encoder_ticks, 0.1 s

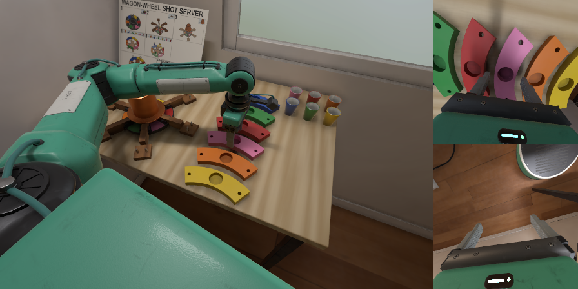R joints 30 117 -29 131 -70 78 -154, 337 -470 968, 0 0 -100, 0 100 0, 110. L joints 73 50 -76 116 81 -95 162, 516 218 844, 0 -1 -100, -99 -15 0, 70. Torso joints 532. Base. Head 32 50. Camera 119 39 1318, 54 33 -77, 52 -85 0
2392,3374,1716,3544,1249,2935,297,110,2883,2613,1186,3363,2968,962,3896,70,532,0,0,2048,2407,2621

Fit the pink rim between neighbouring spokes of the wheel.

2392,3374,1717,3544,1249,2935,297,110,2882,2613,1185,3362,2966,964,3896,70,532,0,0,2048,2407,2621
